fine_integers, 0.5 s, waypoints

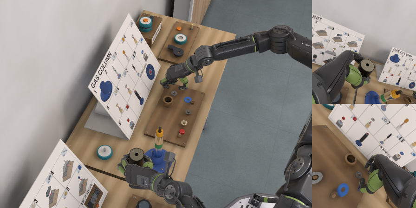R 626 -160 35, 0 0 -100, 91 43 0, 22, tips 16 21 106, 17 73 107, 6 43 75, -10 40 66, -22 39 59. L 524 319 237, 49 -69 -53, -82 -57 -1, 39, tips 15 -18 124, 23 -71 125, 6 -74 125, -10 -43 56, -22 -42 51. Base. Camera 153 937 1427, 28 -56 -78, -87 -49 4
62562,-15997,3477,16840,26510,-27,2160,1641,2142,10621,1664,7276,10737,638,4328,7460,-984,3988,6647,-2152,3859,5927,52369,31858,23663,21416,-11195,11923,3919,1465,-1826,12415,2335,-7104,12485,564,-7386,12499,-1009,-4344,5572,-2212,-4219,5059,0,0,0

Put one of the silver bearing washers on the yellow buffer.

62251,-15884,512,16841,26508,-22,2124,1643,2181,10600,1660,7216,10709,663,4375,7411,-972,3997,6627,-2115,3936,5927,52349,31857,23751,21424,-11207,11924,2460,1747,-4611,11638,2210,-5813,12146,513,-5955,12031,-1020,-4366,5560,-2175,-4220,5050,-4,3,1
